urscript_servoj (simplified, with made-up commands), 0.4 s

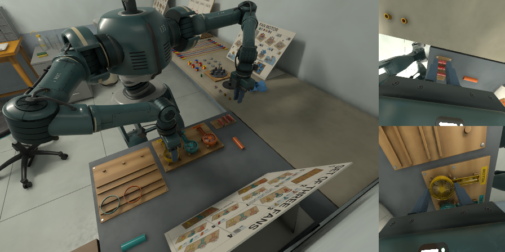R joints 92 38 -112 120 -99 71 8, 360 -126 42, 1 1 -100, -97 25 0, 59. L joints 111 68 -124 124 -91 74 130, 360 284 91, 0 -1 -100, 97 -25 0, 19. Torso joints 383. Base. Camera 730 -356 592, -54 48 -69, 67 74 -2
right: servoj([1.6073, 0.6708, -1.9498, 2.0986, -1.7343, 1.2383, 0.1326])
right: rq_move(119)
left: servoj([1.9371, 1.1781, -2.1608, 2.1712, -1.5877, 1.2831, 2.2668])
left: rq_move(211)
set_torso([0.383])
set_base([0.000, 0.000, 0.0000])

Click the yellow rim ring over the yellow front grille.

right: servoj([1.6054, 0.6660, -1.9500, 2.0911, -1.7268, 1.2416, 0.1280])
right: rq_move(84)
set_base([0.000, 0.000, -0.0001])
